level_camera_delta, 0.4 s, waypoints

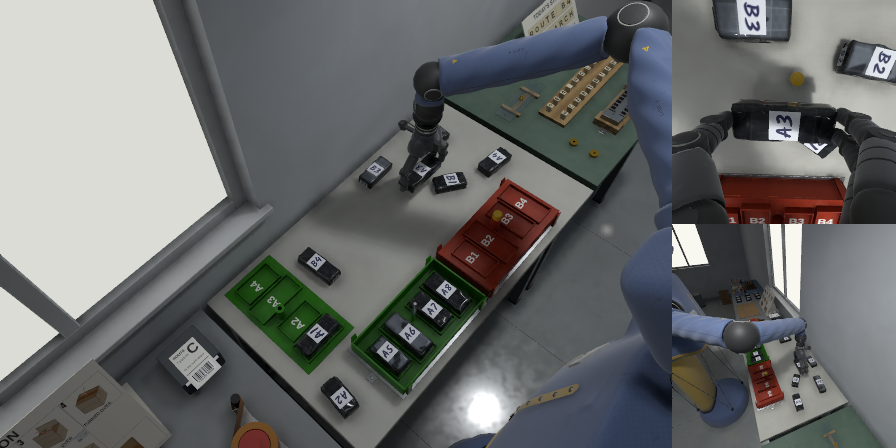R 175 1309 1011, 0 100 1, 70 -1 72, 131, tips 0 -77 178, 15 76 179, -15 76 179. Base. Camera 1402, -5 84 54, 100 6 0

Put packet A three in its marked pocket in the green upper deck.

R392493407499500500485t500508501i500494501m500494501 B500500500
